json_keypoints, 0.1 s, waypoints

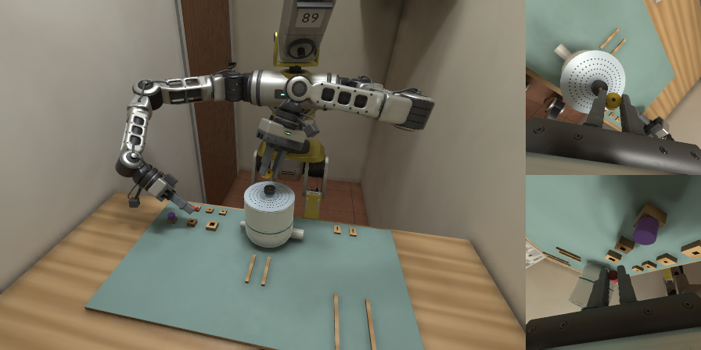R 464 -252 73, 1 77 -64, -78 -40 -49, 14. L 460 -17 229, 33 -25 -91, 49 -78 39, 22. Base. Camera 1036 73 583, -83 -15 -53, -19 98 1
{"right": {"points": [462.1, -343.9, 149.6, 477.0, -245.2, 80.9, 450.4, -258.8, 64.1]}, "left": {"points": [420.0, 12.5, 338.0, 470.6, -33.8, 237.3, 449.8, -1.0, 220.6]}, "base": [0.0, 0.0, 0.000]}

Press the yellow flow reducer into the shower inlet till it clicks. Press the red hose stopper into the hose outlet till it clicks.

{"right": {"points": [457.3, -324.6, 147.4, 469.4, -232.1, 71.3, 451.4, -237.9, 64.1]}, "left": {"points": [432.2, 80.0, 336.6, 466.9, 36.9, 229.6, 453.9, 50.0, 222.0]}, "base": [-0.6, 0.0, 0.000]}
